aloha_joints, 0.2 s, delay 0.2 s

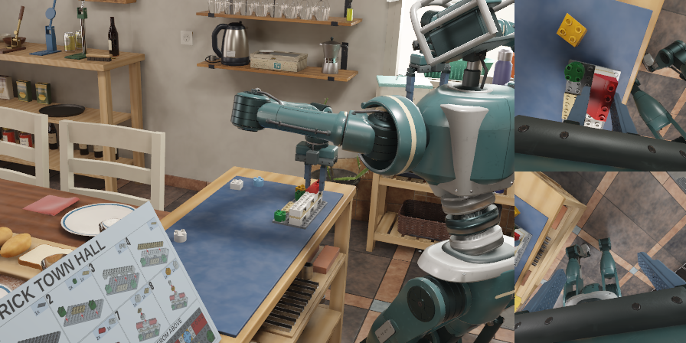R joints 131 43 -94 117 -52 98 -104, 321 -142 317, 0 0 -100, 0 -100 0, 110. L joints 100 50 -108 122 -91 77 20, 378 183 72, 1 -1 -100, -78 -63 0, 31. Torso joints 381. Base. Camera -1014 1104 722, 83 -44 -35, -46 -89 2
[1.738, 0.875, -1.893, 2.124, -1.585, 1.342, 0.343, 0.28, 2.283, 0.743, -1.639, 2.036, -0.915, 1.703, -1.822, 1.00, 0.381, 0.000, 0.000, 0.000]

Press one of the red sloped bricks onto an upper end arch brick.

[1.741, 0.867, -1.886, 2.119, -1.564, 1.357, 0.334, 0.41, 2.285, 0.743, -1.637, 2.034, -0.912, 1.706, -1.822, 1.00, 0.380, 0.000, 0.000, 0.000]
